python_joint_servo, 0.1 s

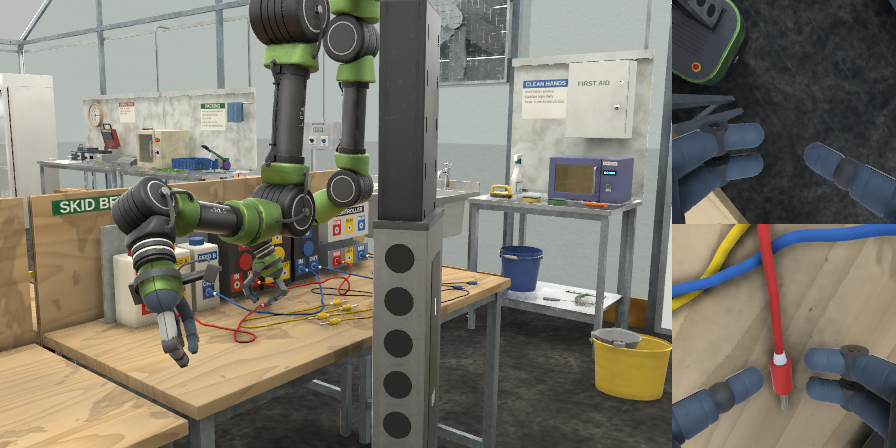R joints 9 -5 80 -8 -105 -15, 366 -274 17, 16 1 -99, 98 10 16, 27, tips 0 -22 130, 12 22 130, -12 22 131. L joints 75 -1 104 -35 -80 -146, 97 621 203, -24 -11 -97, -42 91 0, 27, tips 0 23 130, 12 -22 131, -12 -21 131. Torso joints 830. Base. Camera -368 1404 546, 29 -95 -16, -96 -29 0
right.servo_j([0.153, -0.093, 1.400, -0.139, -1.828, -0.256])
right.gripper.move(0.027)
right.move_thumb(0.000, -0.022, 0.130)
right.move_index(0.012, 0.022, 0.130)
right.move_middle(-0.012, 0.022, 0.131)
left.servo_j([1.304, -0.016, 1.824, -0.613, -1.391, -2.556])
left.gripper.move(0.027)
left.move_thumb(0.000, 0.023, 0.130)
left.move_index(0.012, -0.022, 0.131)
left.move_middle(-0.012, -0.021, 0.131)
torso.move(0.830)
base.move(0.000, 0.000, 0.000)

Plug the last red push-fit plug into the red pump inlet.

right.servo_j([0.154, -0.092, 1.389, -0.139, -1.818, -0.256])
right.move_middle(-0.012, 0.022, 0.130)
left.move_index(0.012, -0.022, 0.130)
